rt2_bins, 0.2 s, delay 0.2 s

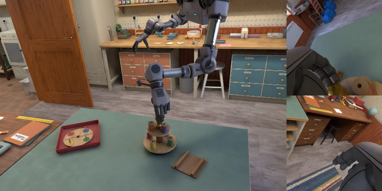R 351 -361 276, 0 0 -100, 100 0 0, 96, tips 15 -12 123, 26 105 124, 5 106 125, -16 106 122, -40 102 103. L 468 488 181, 1 -1 -100, -5 -100 1, 38, tips 14 -20 124, 23 -73 125, 5 -73 125, -11 -40 66, -27 -38 59. Base. Camera 691 1377 763, -16 -88 -45, -97 22 -9

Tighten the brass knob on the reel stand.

0 128 128 128 128 128 128 0 128 128 128 128 128 128 128 128 128 128 128 128 128 128 128 128 128 128 128 128 128 154 128 128 128 128 128 128 128 128 128 128 128 128 128 128 128 128 128 128
